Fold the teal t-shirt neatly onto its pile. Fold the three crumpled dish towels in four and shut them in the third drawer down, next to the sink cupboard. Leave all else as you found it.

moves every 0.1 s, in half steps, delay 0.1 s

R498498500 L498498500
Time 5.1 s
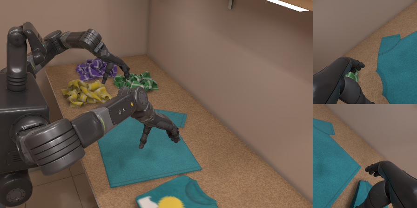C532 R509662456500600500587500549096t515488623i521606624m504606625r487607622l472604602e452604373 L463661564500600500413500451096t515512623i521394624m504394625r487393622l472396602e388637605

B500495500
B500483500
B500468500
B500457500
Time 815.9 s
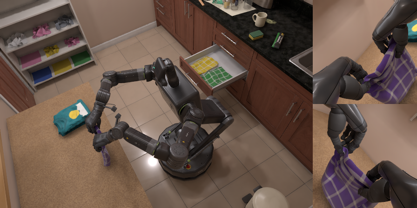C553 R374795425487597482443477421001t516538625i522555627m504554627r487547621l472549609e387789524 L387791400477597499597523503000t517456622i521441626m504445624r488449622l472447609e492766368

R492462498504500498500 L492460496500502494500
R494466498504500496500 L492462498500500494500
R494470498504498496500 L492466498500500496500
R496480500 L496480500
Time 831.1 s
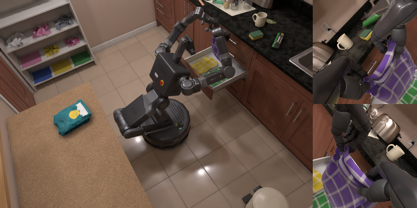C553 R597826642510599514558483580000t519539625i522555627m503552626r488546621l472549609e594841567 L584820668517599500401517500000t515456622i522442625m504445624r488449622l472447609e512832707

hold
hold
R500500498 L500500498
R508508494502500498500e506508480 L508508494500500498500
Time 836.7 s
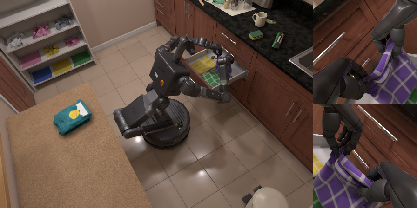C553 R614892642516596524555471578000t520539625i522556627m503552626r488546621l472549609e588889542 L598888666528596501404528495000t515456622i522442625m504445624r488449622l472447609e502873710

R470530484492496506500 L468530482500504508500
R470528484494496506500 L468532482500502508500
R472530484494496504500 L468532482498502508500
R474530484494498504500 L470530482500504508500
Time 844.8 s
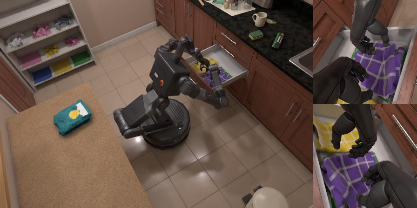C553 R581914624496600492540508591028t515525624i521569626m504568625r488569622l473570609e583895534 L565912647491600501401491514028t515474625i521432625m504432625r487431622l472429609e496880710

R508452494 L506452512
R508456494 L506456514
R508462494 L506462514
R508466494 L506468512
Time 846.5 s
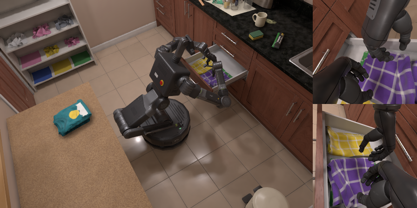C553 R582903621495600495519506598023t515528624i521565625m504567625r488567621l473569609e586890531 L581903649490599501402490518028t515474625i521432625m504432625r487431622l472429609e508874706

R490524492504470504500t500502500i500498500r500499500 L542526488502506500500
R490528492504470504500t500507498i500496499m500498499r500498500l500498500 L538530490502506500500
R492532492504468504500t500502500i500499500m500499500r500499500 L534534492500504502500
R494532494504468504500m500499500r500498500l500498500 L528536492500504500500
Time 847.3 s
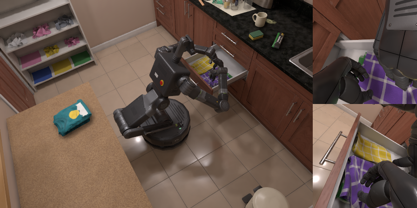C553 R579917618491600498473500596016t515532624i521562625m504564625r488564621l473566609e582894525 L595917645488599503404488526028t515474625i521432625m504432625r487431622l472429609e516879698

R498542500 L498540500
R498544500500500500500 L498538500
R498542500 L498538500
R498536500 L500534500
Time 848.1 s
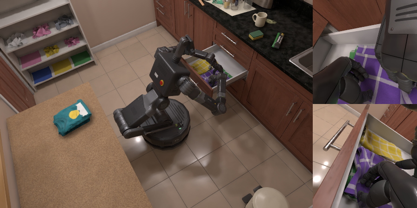C553 R579933618491600498471499596016t516532624i521563625m504564625r488562622l472563609e577900523 L596933645488599503404487527028t515474625i521432625m504432625r487431622l472429609e514886696

Rt500501500i500499500r500498500
Rt499498501i500501501l500499500
Rm500500501
Rt499498501l500499500 Lm500499500
Rr500499500l500499500
Rr500498500
R498504498l500499500
R494504496 L500500500
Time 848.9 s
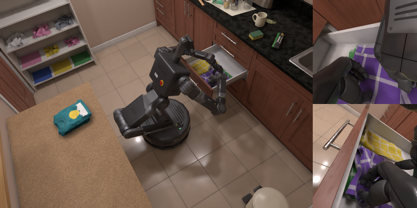C553 R579934618491600499471499596010t516536624i521560625m504561625r488558622l473559609e577900523 L595934645488599503404488527028t515475625i521432625m504432625r487431622l472429609e514886696

R490502492t499498500 L502500502i501499501
R488502492 Lm500499501
R488502492 L502500502
R486502492t500498501m500500501 L502500502
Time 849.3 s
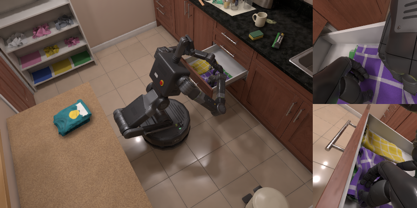C553 R578934618492600499471499596010t515535623i521561625m504561625r488557622l473558609e576901522 L596934645488599503404488527027t515475625i522433625m504432625r487431622l472429609e514886696

R486502492 L502500502i499497501
R486502492 L502500502i499496501m500498501
R486502492r500499500l500499500 L502500504
R486502492t500499500e502496494 L502500504i500495501
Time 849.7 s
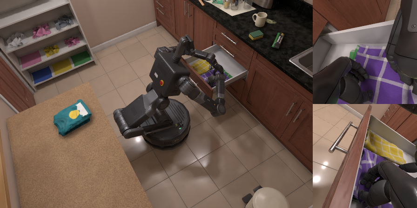C553 R575934617492600499471499596010t515535624i521561625m504560625r488556622l473558609e576901521 L597934645488599503404488527026t515475625i521434626m504432625r487431622l472429609e514886695

R486500492 L504500504
L506500506i500494500m499498500
R494498498 L510500506
R494498498 L510500506m500497500
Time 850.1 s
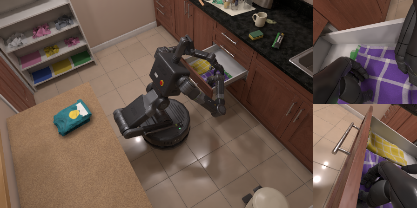C553 R574934616492600498471499596011t514535624i521561625m504561625r488556622l473557609e576900519 L598934646488599503404488527027t515475625i521433625m504432625r487431622l472429609e515886695

R494496498 L510500506i499495501
L510500508m500498501
R498496498 L510500508
R498496498 L510500506
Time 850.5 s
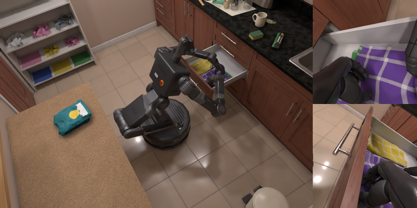C553 R573934616491600498471499596011t514534624i521561625m504561625r488556622l473557609e576900519 L600934647488599503404488527029t515475625i521431625m504431625r487431622l472429609e516885694

R498494500i500499500 L510500506
L508500506
R500490500 L508496506i501497501
R502470502 L504480504
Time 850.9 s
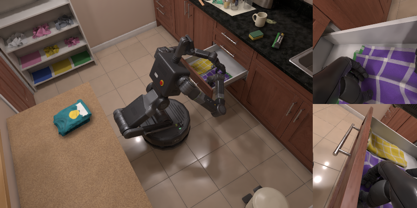C553 R573933616491600498471499596011t514534624i521560625m504561625r488556622l473557609e576900519 L602934648488599503404488527029t515475625i520431625m504431625r487431622l472429609e517885694

R504452504 L502464502
R506444504500506498500t500499501i500501500m500501500r500502500l500502500 L498452502i500501500m500501500
R508444504500512498500t500497501i500503500m500502500r500506500l500506500 L496448502500498498500i500503499e504476510
R510446504500518498500t500495500i500505500m500504500r500508500l500507500 L488448502500494498500e500476516
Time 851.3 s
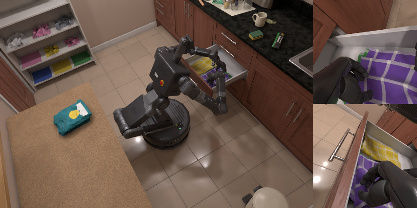C553 R574925616492600498472500596012t515534624i521560625m504561625r488556622l473558609e579897521 L603928649488599503404488527030t515475625i521428626m504430626r487431622l472429609e518882694

R514444504500524496500t501497500i500503500m500502500l500506500 L482446506500490496500
R516444504498530494500t501496500i500504500m500504500r500506500l500506500 L470446512498490496500i500501500
R518444504500530494500i500502500m500502500 L460442516498490496500
R518450502500530496500t500496500i500503500m500503500r500504500l500504500 L452448519500490498500
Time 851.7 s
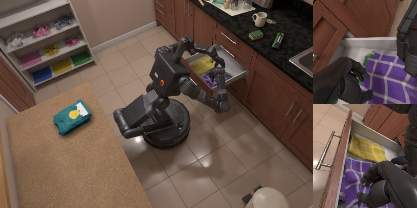C553 R578913617494600499490500599020t515530624i521565625m504565625r488564622l473566609e582894522 L599917650491600502403491521028t515475625i521431625m504431626r487431622l472429609e516878699

R520460502500528496500m500502500 L448456521500492498500
R522468502500524496500t500497500i500503500m500503500r500503500l500503500 L444462521498492498500
R518476502500522496500 L444468521498492498500
R516482500500520496500t500498500i500502500m500502500l500502500 L448474519500494498500
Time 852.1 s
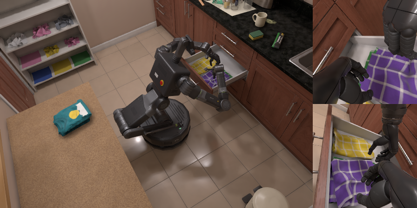C553 R583903618497600500512500599028t515525624i521569625m504569625r487569622l473571609e585891524 L587906655494600500401494513028t515475625i521432625m504431626r487431622l472429609e507875706

R514488500500516496500r500501500 L454478518500494498500
R508494500500508498500 L474488510
hold
hold
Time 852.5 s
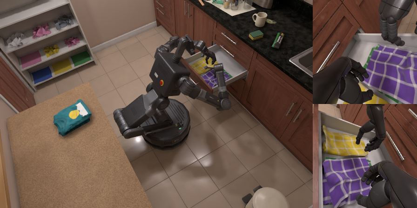C553 R586901618499600501522500598031t515524624i521570625m504570626r487571622l473572609e586890525 L579903658495600500401495510028t515475625i521432625m504431626r487431622l472429609e500874711

hold
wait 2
R498500498
hold
hold
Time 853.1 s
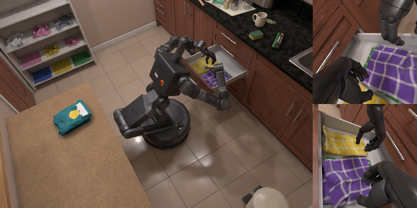C553 R586902618499600501522500598031t515524624i521570625m504570626r487571622l473572609e586890525 L579903658495600500401495510028t515475625i521432625m504431626r487431622l472429609e500874711

hold
R498500500 L498492500
R498502500498502500500e492492496 L498484500e500498492
Re484482492 L498474500e496496484
R498498500500500500500e476474486 L498468498502500498500e492488478
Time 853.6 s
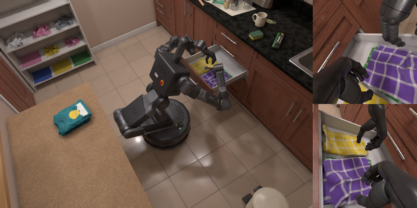C553 R586902618499600500522500597031t515524624i521570625m504570626r487571622l473572609e585889525 L579901658495600500401495510028t515475625i521432625m504431626r487431622l472429609e500874710

R498502498e472472484 L498466498e490482478
Re470466484 L500462498e488474476
Re468462484 L500462500e486470476
Re468460486 L498462500e486468476
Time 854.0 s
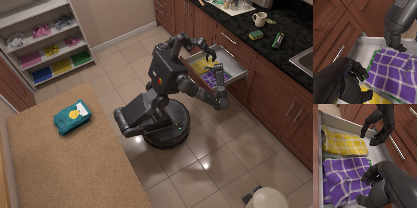C553 R586902618499600500522500597031t515524624i521570625m504570626r487571622l473572609e580882522 L579893658495600501401495510028t515475625i521432625m504431626r487431622l472429609e498869706

Re470462490 L498464500e486470476
R498498500e474464492 L500466500e488472478
Re478468494 L500472498e490476478
R500498500e482474496 L498478498e492484480
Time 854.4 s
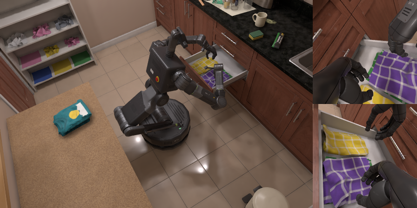C553 R585902618499600500522500598031t515524624i521570625m504570626r487571622l473572609e573873519 L579885658495600501401495510028t515475625i521432625m504431626r487431622l472429609e495862701

R500496500e486480498 L498484500e494492482
Re492488498 L498492500500500502500e498500484
L500498500e502508490
hold
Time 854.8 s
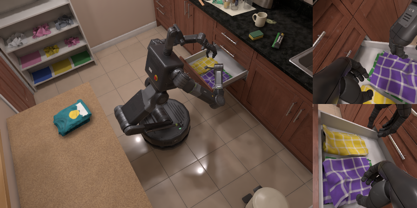C553 R586902618499600500522500597031t515524624i521570625m504570626r487571622l473572609e570869519 L579883658494600501401494510028t515475625i521432625m504431626r487431622l472429609e493860697

hold
hold
hold
R484496492504504498500t500501500m500499500r500499500l500499500 L484494510500500498500t500503500i500497500m500498500r500498500l500497500
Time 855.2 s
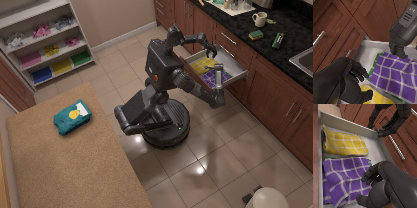C553 R586902618499600500522500597031t515524624i521570625m504570626r487571622l473572609e571869519 L579883658494600501401494510028t515475625i521432625m504431626r487431622l472429609e494861696

R470496484508508496500t500506499i500498500m500498499r500497500l500497500 L472492520500498496500t500502500i500498500
R464498482510512494500t500502500m500497500l500498500 L464492524498496496500t500505500i500495500m500495500r500495500l500495500
R464498484510512494500t500503500m500499500r500496500l500497500 L464492524498496496500t500502500i500498500m500498500r500498500l500498500
R462500482510512496500t501509498i500495499m500497499 L462492530500496494500t500506500i500494500m500494500r500494500l500495500
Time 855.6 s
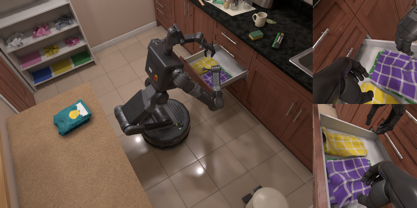C553 R581902616502600505527495596026t515527624i521569625m504568625r487568622l473570609e567871514 L575882661496600500400496509034t515477625i521429625m504429626r487428622l472426609e488861699

R460500480512514496500t500503500i500496500m500496500r500497500l500496500 L458490532500496494500t500502500i500499500m500499500r500499500l500499500
R458500478512516494500i500496500r500498500 L454488532500496494500t500506500i500494500m500494500r500494500l500494500
R456500480514516494500t499500500i500501500m500501500r500496500l500496500 L452488533500496494500t500502500i500499500m500499500r500499500l500498500
R454500480514518494500t500499500i500499500m500498500r500498500l500498500 L448490537500496494500t501506500i500494500m500494500r500494500l500494500
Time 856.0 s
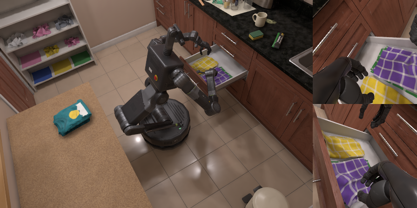C553 R573902612506599513537486592018t515531624i521564625m504564625r487565622l473566609e560876506 L566880668501600500400501506043t514482625i521424625m504424626r487424622l472422609e476860704

R454500480514518492500t500503500i500497500m500495500r500496500l500496500 L446490539500496494500t501502500i500499500m500499500r500499500l500499500
R456502480516518492500t500502501m500496501r500497500 L444488541500494494500t500506500i500494500m500494500r500494500l500494500
R458504482518516490500i500496500m500495500r500495500l500495500 L446488541500494494500t500502500i500498500m500499500r500498500l500499500
R458506484518514488500t500503500i500496500m500496500l500497500 L446488539500496494500t500506500i500494500m500494500r500493500l500494499
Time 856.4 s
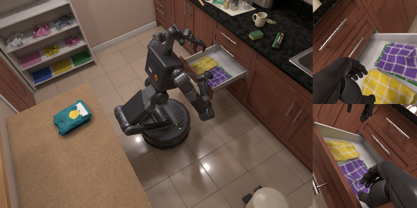C553 R563902608514596523548473583013t515533624i521562625m504561625r487560622l473562609e548882499 L554878677506600500400506502052t515487625i521420626m504420626r487419622l472416610e459856709

R458508484516514488500t500505500m500494500r500495500l500495500 L446488539500496494500t500502500i500498500m500498500r500498500l500499500
R464512486516514488500t500505500i500496500m500495500r500494500l500495500e424516475 L448488537500494494500t500507500i500493500m500493500r500494500l500494499
R472514490516514488500t500504500i500496500m500494500r500495500l500495500e426512479 L450490535500494494500t500502500i500498500m500498500r500498500l500498500
R482520494514512490500t500505500i500496500l500496500 L454490534500496494500t500507500i500493500m500493500r500493500l500494498
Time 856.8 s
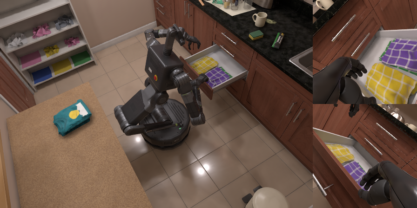C553 R555904605525591533554458573004t515537624i521557625m504555626r487554622l472556609e531886493 L543876686511599501401511498062t515492625i521414626m504414626r487414622l472411609e441846712

R486524496512510490500t500505500i500496500l500498500 L458490530500496494500t500503500i500497500m500497500r500497500l500498499
R490528498510510490500i500496500 L462492528500496496500t500508500i500492500m500492500r500492500l500494498
R494532498510510492500t500506498i500497499m500498499 L464492524498496496500t500504500i500497500m500496500r500497500l500496498
R496536498508508492500t501513495i500493497m500496498 L466490524t500508500i500493500m500492500r500492500l500493497
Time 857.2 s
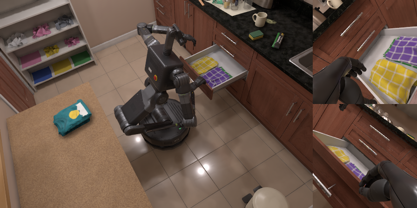C553 R552909604534585539556448565000t515542625i521553626m504551626r487551622l472553609e517888491 L534875693515599501401515495076t515498625i521407626m504408626r487407622l473408608e427827711

R496534498508506492500t501514495 L470492520500498496500t500511499i499493500m500489500r500491500l500493497
R496520498t500504498i500498499m500499499 L482494512t500510498i499493499m500490499r500492500
R498506498502502500500t501502499 Li500494498r500494499l499493496
L500498500l499495497
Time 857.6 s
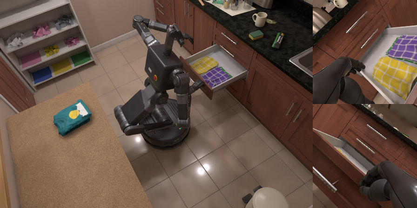C553 R551916604540581542556442559000t515544624i522553625m503550625r487551622l472553609e506889491 L528873697518598501402518493096t515510624i521398625m503396626r487397622l473401605e421808708

Rm501499500
Li500499500
hold
L502498496
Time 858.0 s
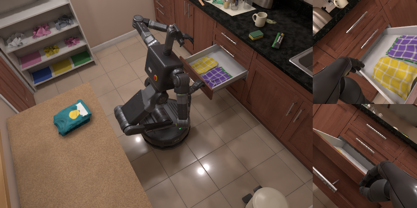C553 R551916604540582542557442559000t515543624i522553625m504550625r487551622l472553609e506889491 L528873697518598501402518493096t515512623i521394624m503394625r487394621l473399604e421808708

R502498498 L502500496
hold
hold
hold
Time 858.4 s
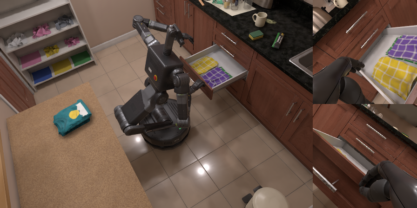C553 R552916604540582542557442559000t515543624i522553625m504550625r487551622l472553609e506889491 L528874697518598501402518493096t515513623i521394624m503394625r487394621l473399604e421808708

R512498506502500498500
R524498512e520508512
R530500514502502496500e522510516
R530500514504502496500
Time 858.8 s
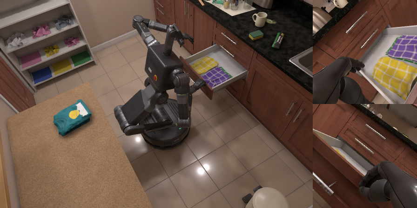C553 R554916606541581542556441558000t515543624i522553625m504550625r487551622l472553609e508890493 L528874697518598501402518493096t515513623i521394624m503394625r487394621l473399604e421808708

R532502516t500504499
R534502516504500498500
R536502516504500496500
R538502518504502496500
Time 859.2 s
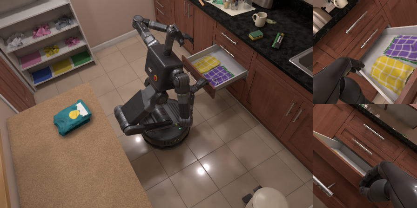C553 R561916610544578544555438556000t515543624i522553625m504549625r488550621l472553609e511892496 L528874697518598501402518493096t515513623i521394624m503394625r487394621l473399604e421808708

R540502518504502496500
R540502518506502496500
R542502520506502496500e522510524
R546502522504502496500e526508526
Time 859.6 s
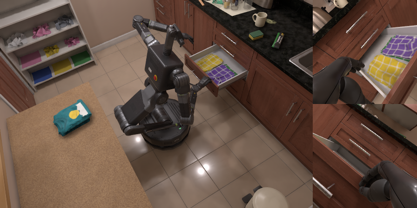C553 R569916614547575546553434553000t515543624i522553625m504549625r488550621l472553609e513895501 L528874697518598501402518493096t515513623i521394624m503394625r487394621l473399604e421808708

R548500523504500496500
R550500523506502496500
R550500525506502496500r500501500
R552500525504502496500
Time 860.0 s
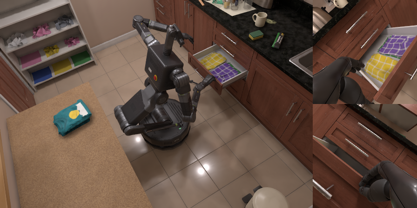C553 R579916619550572549551430550000t515543624i522553625m504549625r488550621l472553609e518897508 L528874697518598501402518493096t515513623i521394624m503394625r487394621l473399604e421808708

R552500525504502496500
R554498527504502496500e528506536
R554498527504502496500e530504538
R556498527504502496500
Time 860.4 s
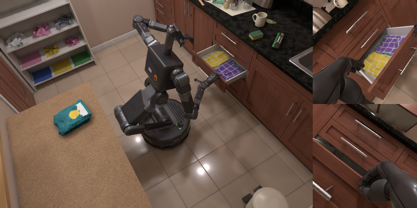C553 R590916625553569550550427547000t515543624i522553625m505548625r488550621l472553609e522898516 L528874697518598501402518493096t515513623i521394624m503394625r487394621l473399604e421808708

R556498527504502496500
R554498527504502496500
R554498527504502496500
R554498527504502496500e515502550
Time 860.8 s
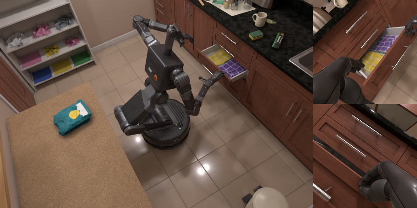C553 R601916631555566551548425545000t515543624i522553625m505548624r488550621l472553609e526899525 L528874697518598501402518493096t515513623i521394624m503394625r487394621l473399604e421808708

R552498525504502496500e522498546
R550498525504502496500e528492540
R548496525e536488536
R548496523502500498500e544484530
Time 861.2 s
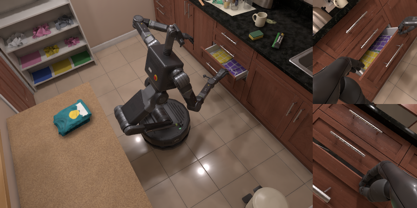C553 R611916637558563552547422542000t515543624i522553625m505548624r488550621l472553609e530899535 L528874697518598501402518493096t515513623i521394624m503394625r487394621l473399604e421808708

R546498522502502498500e552480525
R544498520502502498500e554476523
R542498520502502498500e548476523
R540496518502502498500e542476526
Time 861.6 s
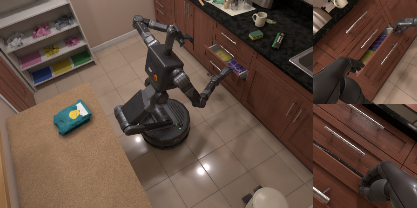C553 R622916642559561552546421540000t515543624i522553625m505548625r488550621l472553609e540895541 L528874697518598501402518493096t515513623i521394624m503394625r487394621l473399604e421808708

R538498518e536478528
R536498516502500498500
R534498516
R534498516500502498500
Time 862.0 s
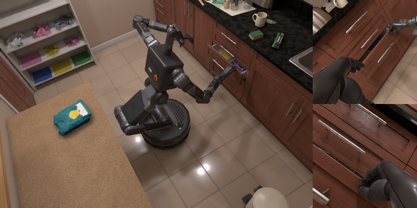C553 R630916647561559553545420539000t515543624i522553625m504548625r488550621l472553609e549890546 L528874697518598501402518493096t515513623i521394624m503394625r487394621l473399604e421808708

R532498516
R530498514502502500500
R530498514
R528498512
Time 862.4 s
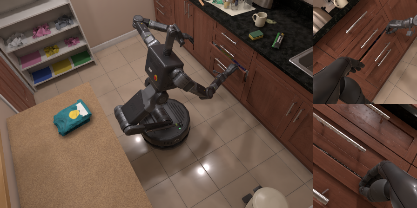C553 R636916650562558553545419538000t515543624i522553625m504548625r488549621l472553609e555884552 L528874697518598501402518493096t515513623i521394624m503394625r487394621l473399604e421808708

R518498506500500498500
hold
hold
hold
